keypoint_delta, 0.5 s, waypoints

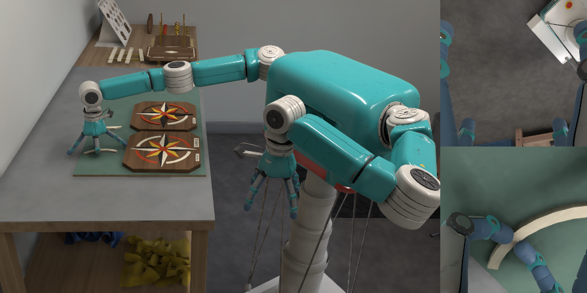R -386 780 1285, 1 100 0, 34 0 -94, 6, tips 0 -10 111, 97 0 107, 0 10 112, -91 0 113. L 154 595 809, 0 100 0, -54 0 84, 126, tips 0 73 123, 73 0 123, 0 -73 123, -73 0 123. Base. Camera 793, 3 50 87, 100 -5 0

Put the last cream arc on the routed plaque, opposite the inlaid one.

R500488502501500494497500506t500503498i493500506m500495497r501500501 L500500500 B500500500
